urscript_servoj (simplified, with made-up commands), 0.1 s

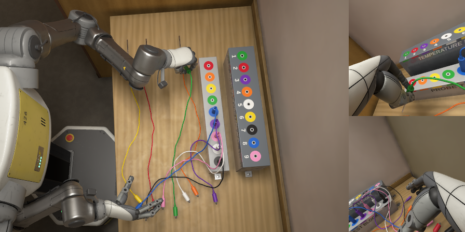R joints -29 9 -36 139 -28 -46 90, 407 -112 213, 54 67 -50, 78 -63 0, 104, tips 9 -10 133, 25 112 135, 7 113 135, -11 113 131. L joints 8 37 -27 127 -3 -91 67, 544 327 184, 15 2 -99, -88 -46 -14, 3, tips 16 -37 135, 17 -63 136, 7 -48 68, -11 -47 60. Torso joints 856. Base. Camera 512 -169 1460, -1 24 -97, 100 2 -1
right: servoj([-0.5130, 0.1569, -0.6366, 2.4247, -0.4849, -0.7984, 1.5785])
right: rq_move(0)
right: set_thumb([0.009, -0.010, 0.133])
right: set_index([0.025, 0.112, 0.135])
right: set_middle([0.007, 0.113, 0.135])
right: set_ring([-0.011, 0.113, 0.131])
left: servoj([0.1344, 0.6527, -0.4680, 2.2138, -0.0469, -1.5888, 1.1623])
left: rq_move(249)
left: set_thumb([0.016, -0.037, 0.135])
left: set_index([0.017, -0.063, 0.136])
left: set_middle([0.007, -0.048, 0.068])
left: set_ring([-0.011, -0.047, 0.060])
set_torso([0.856])
set_base([0.000, 0.000, 0.0000])

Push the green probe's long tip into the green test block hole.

left: servoj([0.1507, 0.5910, -0.3998, 2.2204, -0.0165, -1.5656, 1.2324])
left: rq_move(255)
left: set_thumb([0.017, -0.051, 0.131])
left: set_index([0.019, -0.049, 0.131])
left: set_middle([0.007, -0.048, 0.067])
left: set_ring([-0.011, -0.046, 0.060])
set_base([0.000, 0.000, 0.0002])
